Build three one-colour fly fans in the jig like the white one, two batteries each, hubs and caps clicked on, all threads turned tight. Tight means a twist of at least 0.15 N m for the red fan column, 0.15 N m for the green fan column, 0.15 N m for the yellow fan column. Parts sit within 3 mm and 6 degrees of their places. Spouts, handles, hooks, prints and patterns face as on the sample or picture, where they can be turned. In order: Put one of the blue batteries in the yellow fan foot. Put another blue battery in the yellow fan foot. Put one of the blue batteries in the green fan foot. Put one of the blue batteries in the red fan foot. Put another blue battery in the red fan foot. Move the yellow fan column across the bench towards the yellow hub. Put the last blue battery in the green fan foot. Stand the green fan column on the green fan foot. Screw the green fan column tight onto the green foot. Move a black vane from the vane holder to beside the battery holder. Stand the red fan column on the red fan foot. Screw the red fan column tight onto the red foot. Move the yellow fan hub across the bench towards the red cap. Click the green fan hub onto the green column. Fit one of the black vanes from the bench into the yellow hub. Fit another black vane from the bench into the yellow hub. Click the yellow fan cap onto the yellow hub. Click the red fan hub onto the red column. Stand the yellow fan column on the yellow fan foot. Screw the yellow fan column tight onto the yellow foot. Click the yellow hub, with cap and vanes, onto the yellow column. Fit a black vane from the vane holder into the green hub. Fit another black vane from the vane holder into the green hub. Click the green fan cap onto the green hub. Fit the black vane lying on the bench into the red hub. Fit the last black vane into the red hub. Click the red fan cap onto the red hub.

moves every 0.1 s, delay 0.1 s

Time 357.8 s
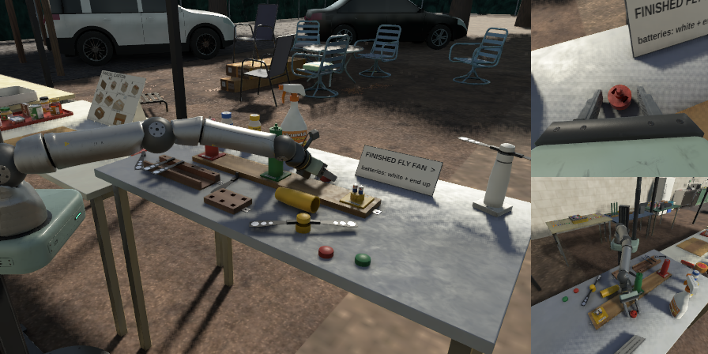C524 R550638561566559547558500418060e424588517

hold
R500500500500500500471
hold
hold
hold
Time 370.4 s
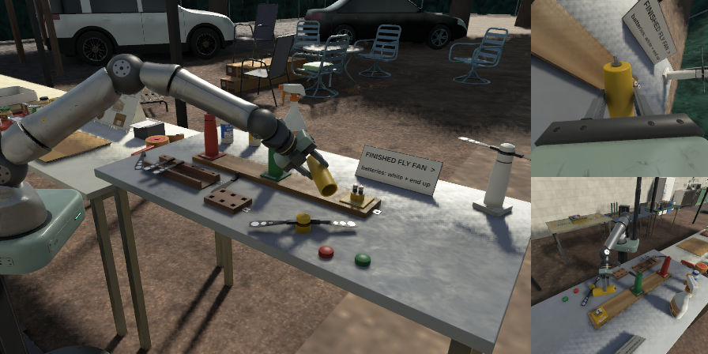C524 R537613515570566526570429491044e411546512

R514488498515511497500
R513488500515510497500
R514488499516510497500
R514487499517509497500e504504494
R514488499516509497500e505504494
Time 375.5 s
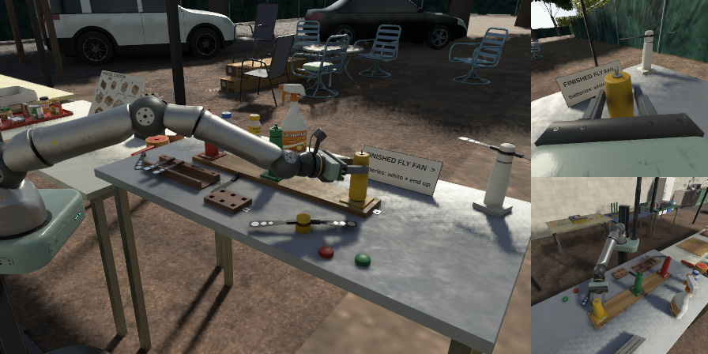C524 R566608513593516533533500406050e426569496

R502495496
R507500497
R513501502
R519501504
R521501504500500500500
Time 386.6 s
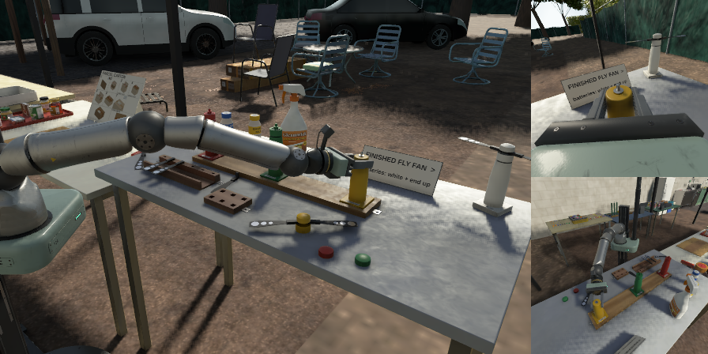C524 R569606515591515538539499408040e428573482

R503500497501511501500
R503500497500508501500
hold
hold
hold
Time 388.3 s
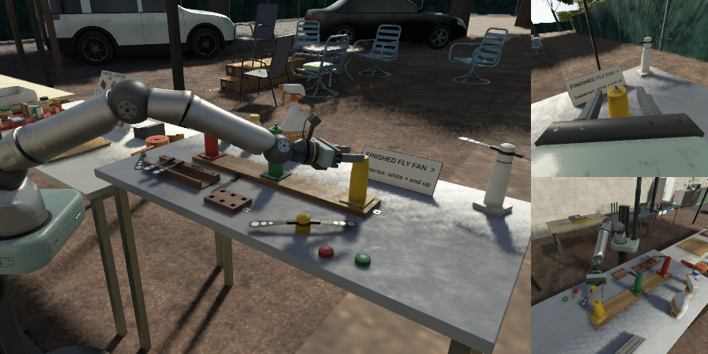C524 R558599509591520536537499407059e421554477

R470520479494484508500
R470521477495484507500
R470522477496484507500
R470520477497483506500
R469520476497482505500
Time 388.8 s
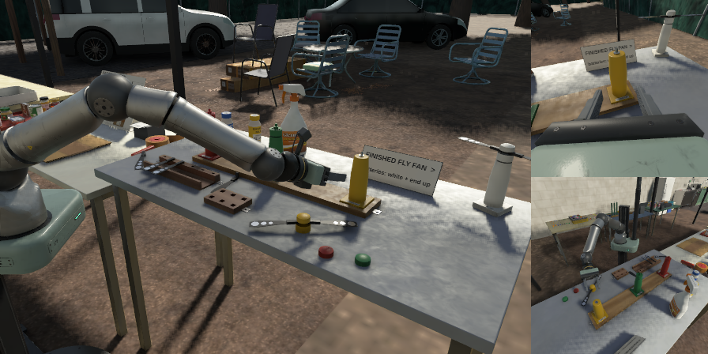C524 R542609497575536556561496421059e417549464

R469520476498482504500
R470518477500483503500
R474516479501485502500
R479513483501487501500
R487508490501492501500
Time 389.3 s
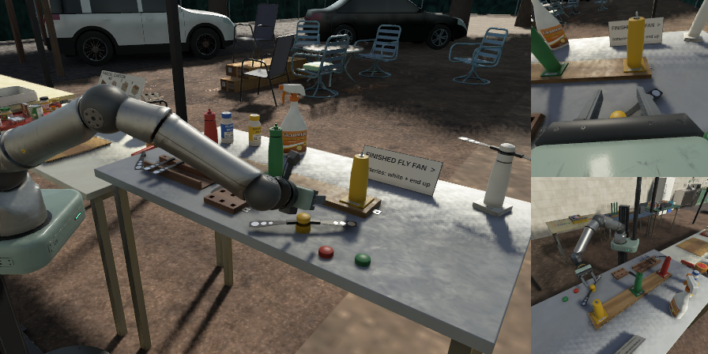C524 R526619484552541575583499444059e417554454

R494504496500496501500
R499501500500499500500
hold
R500500500
R500505500
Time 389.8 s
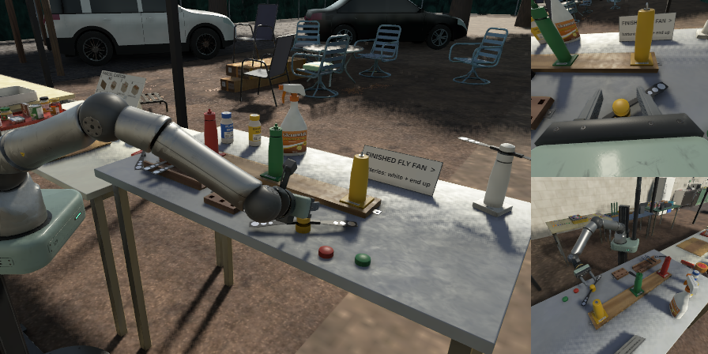C524 R523621481546541579587500450059e417556452

R501516501
R501523502
R500522501
R500516500
hold
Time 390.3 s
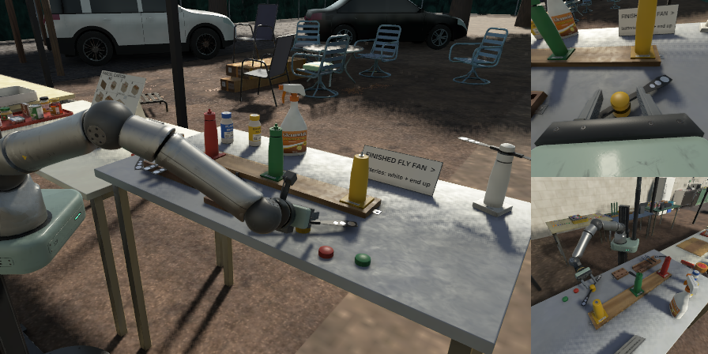C524 R523629482546541579587500450059e419561451

hold
hold
R500501500500500500468
hold
hold
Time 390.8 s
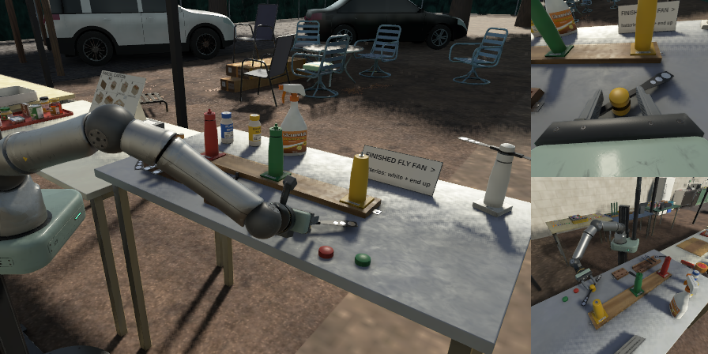C524 R523631482546541579587500450044e419562451

hold
R500492500500501500500
R501478501499501500492
R508467506499503501500
R518463514498508502500
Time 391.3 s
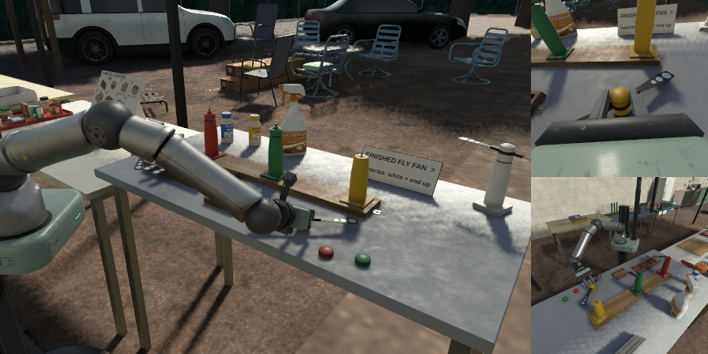C524 R523627482546541579586500449034e418559451

R526463520498511502500
R528463522498512501500
R529464521498513501500
R528462521498513501500
R528462521499513500500
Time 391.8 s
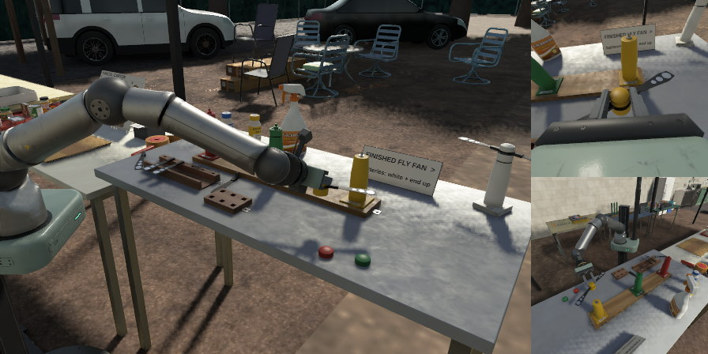C524 R536607492559545567575501434034e417550463

R529463520500513499500
R529464521500513499500
R531466522500513499500
R533474524501515498500
R536484525502516496500
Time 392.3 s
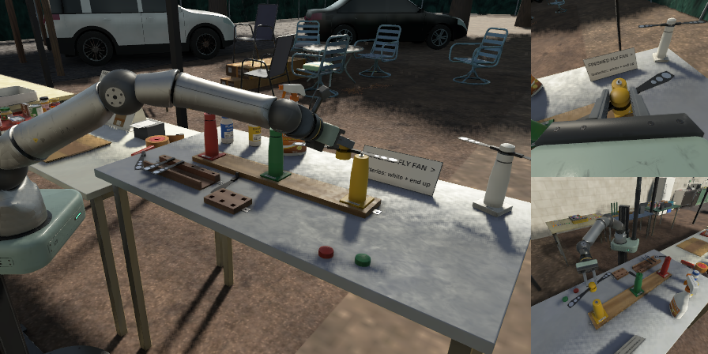C524 R552587503573546551557500418034e420550479

R530496523502513496500
R519509516502508497500
R509512507501504498500
R504506501
R501501500500501500500
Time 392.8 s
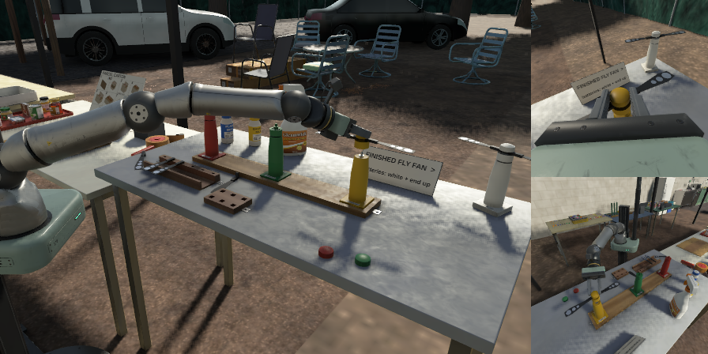C524 R565586513584540536540500408034e425564490

hold
hold
hold
R500505499500501500500
R500510499500502500500
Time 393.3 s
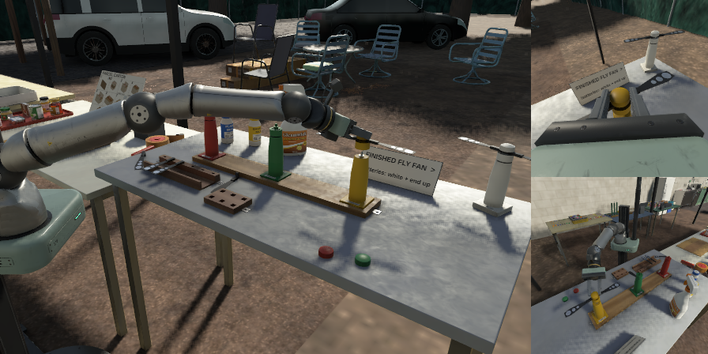C524 R565586514584540536539500408034e425565490

R500511500
R500509501
hold
hold
hold
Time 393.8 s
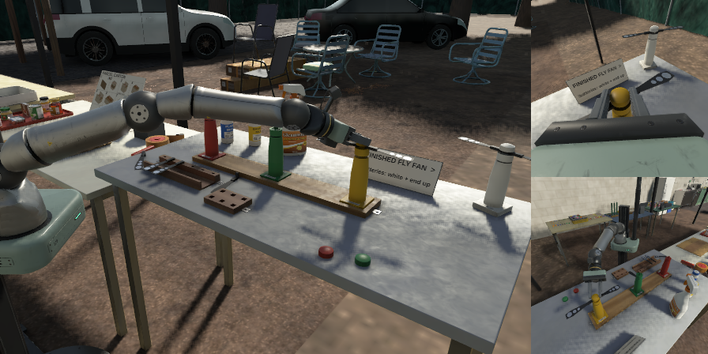C524 R565590513585540534537500407034e425564490

R500508500500500501490
R500516500499500503500
R500521499498500504500
R499529499498500506500
R499531499
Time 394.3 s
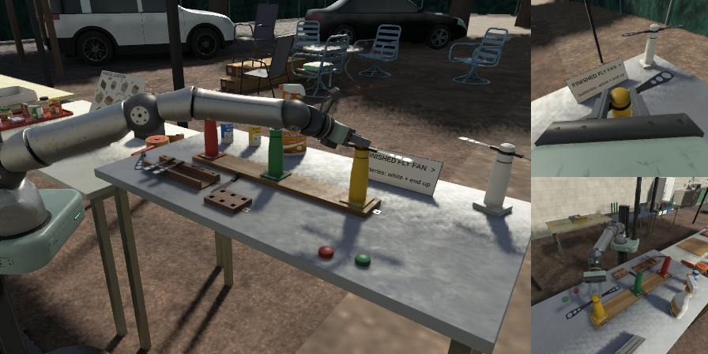C524 R565591514585541534537500407034e426565490

hold
hold
hold
hold
R500520499499500504500
R500510499499500502500
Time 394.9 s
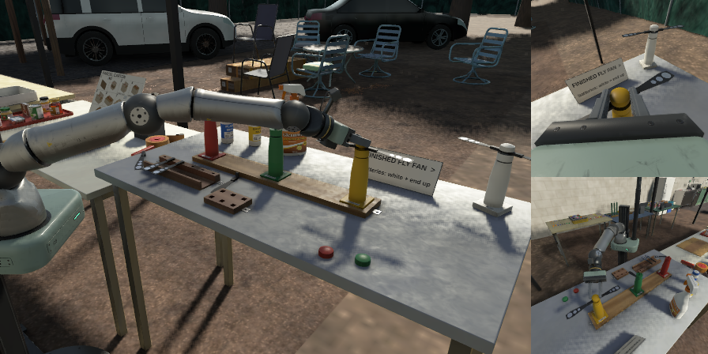C524 R565591514585540534537500407034e426566490

R499504499499500501500
R499499499500500501500
R500498499
hold
hold
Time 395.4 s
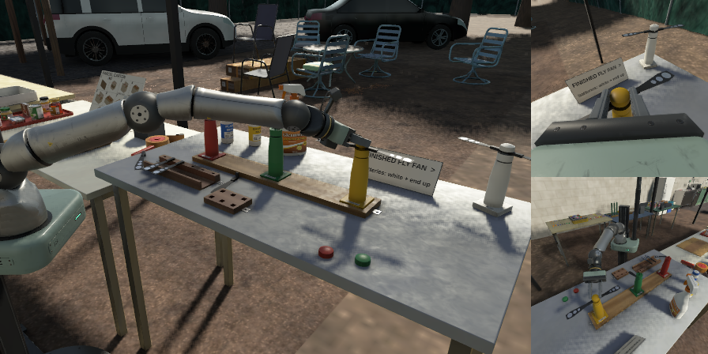C524 R566591513585541534537500407034e425564490

R499498499500500499516
hold
hold
hold
R499499501
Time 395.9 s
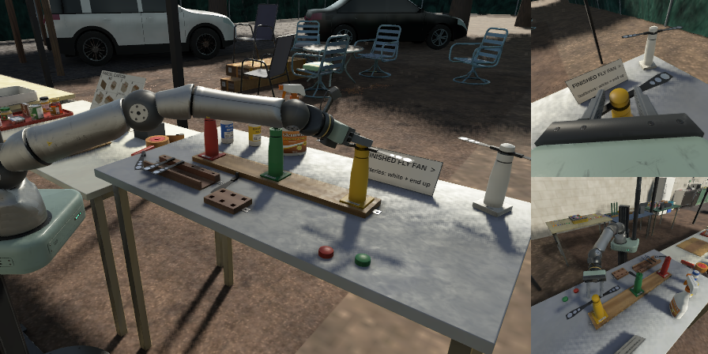C524 R565591513585540534537500407050e425563490

R497486502499500501500
R493476504498499502500
R478482510494498506500
R463495516489498510500
R454500519487497512500
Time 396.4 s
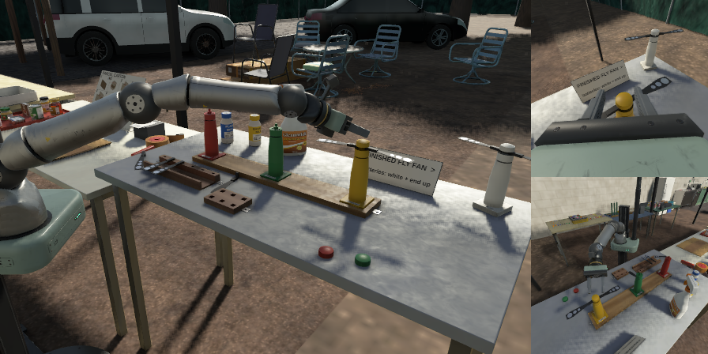C524 R561584515583545533538498408050e422556493

R453503518486496513500
R453505517487496513500
R452504519487496513500
R452504519487495514500
R453505519488495514500e476486525
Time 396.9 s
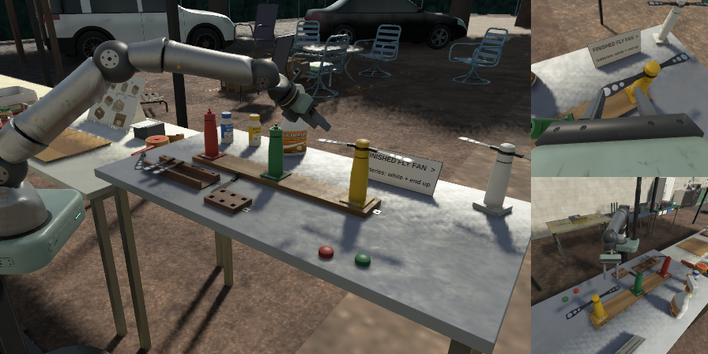C524 R535585525568569525547485413050e405536506

R455507519488495514500
R456511521488494514500
R459518521489494514500
R461524522489494514500
R465530522489493515500
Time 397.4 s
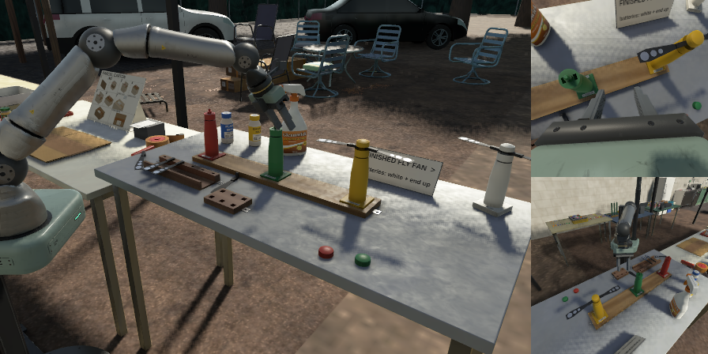C524 R511590536546588513560480422050e394530518

R467534523490493515500
R469537523491493514500
R468537524491493514500
R469537523491493515500
R469536523492493515500
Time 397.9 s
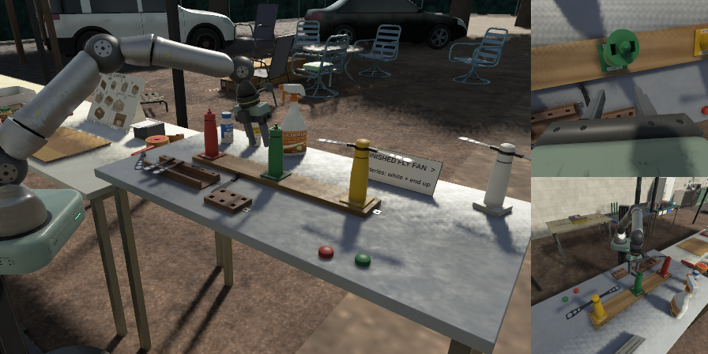C524 R492608548520598500574485435050e394536528

R469535523492493515500
R470534522493494515500
R476528517495495512500
R482520512496496509500
R490510507
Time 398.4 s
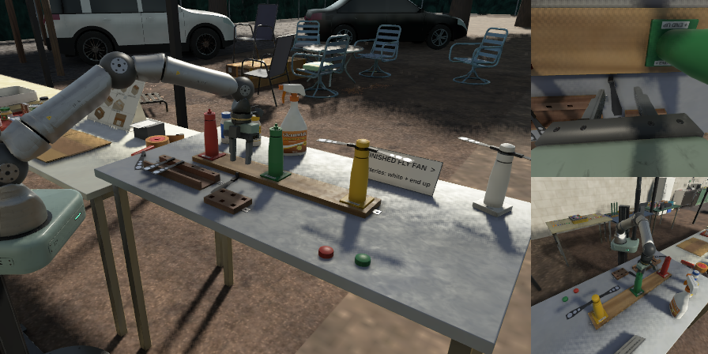C524 R477626560495599487584497445050e397548537

hold
R500500499
hold
hold
hold
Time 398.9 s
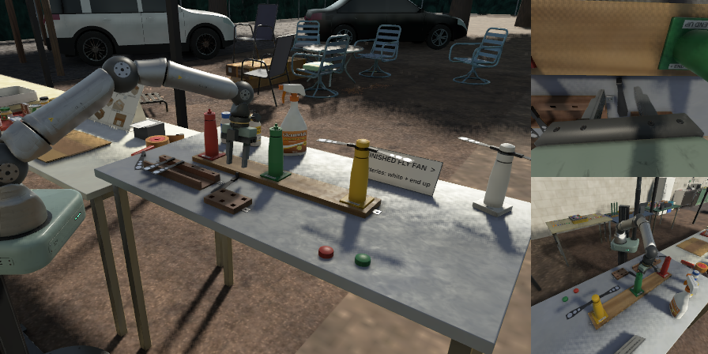C524 R474629562491598485585500447050e397550538

R500500500500500500481
hold
hold
hold
R500506500
R501516501501499500500
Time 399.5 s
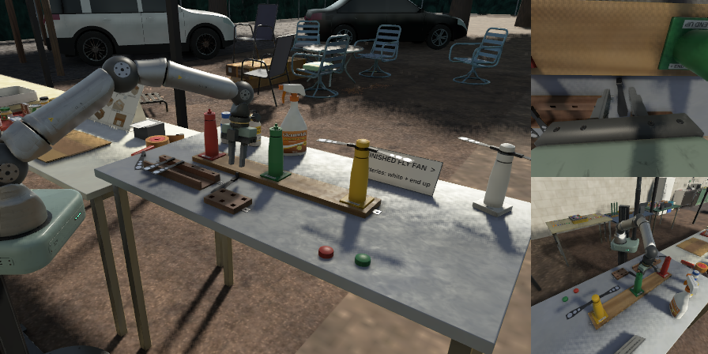C524 R474629562491598485585500447031e397550538

R501522501
R501521501
R500515500
R500508500
hold
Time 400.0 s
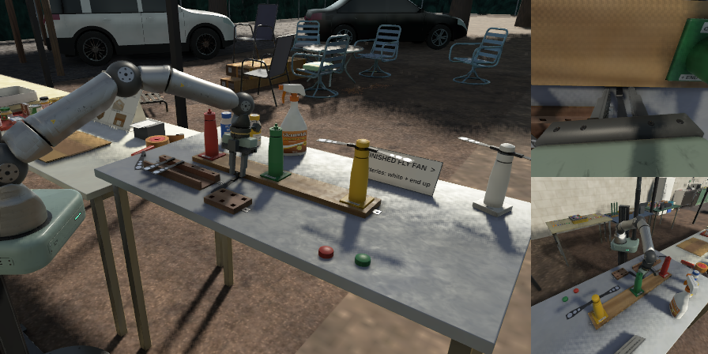C524 R474638562491599486585500448031e399554539

hold
R500499500501500500477
hold
R500500500500500500500
hold
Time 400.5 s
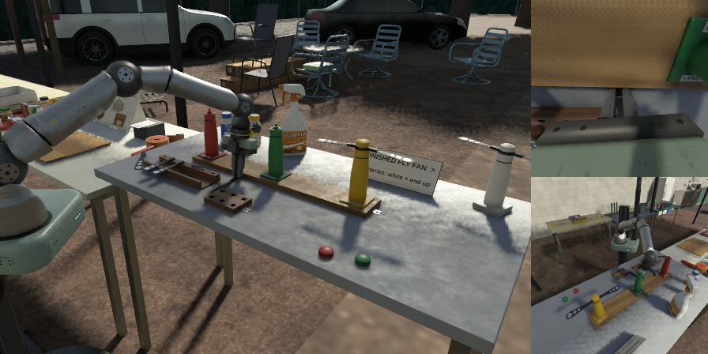C524 R474639562491599487585501448010e399554539

R500498500
R500484500501500499497
R501469501503500498500
R501464502508501494500
R502467503513501490500
